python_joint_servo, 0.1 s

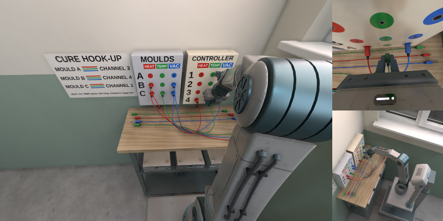R joints 3 6 -17 113 19 35 -32, 549 -126 119, 49 0 -87, 0 -100 0, 13. Torso joints 319. Base. Camera 8 145 539, 76 -4 -65, -6 -100 0
arm.servo_j([0.047, 0.097, -0.294, 1.966, 0.335, 0.615, -0.563])
arm.gripper.move(0.013)
torso.move(0.319)
base.move(0.000, 0.000, 0.000)

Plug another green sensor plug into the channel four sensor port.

arm.servo_j([0.034, 0.128, -0.302, 1.914, 0.283, 0.680, -0.491])
arm.gripper.move(0.000)
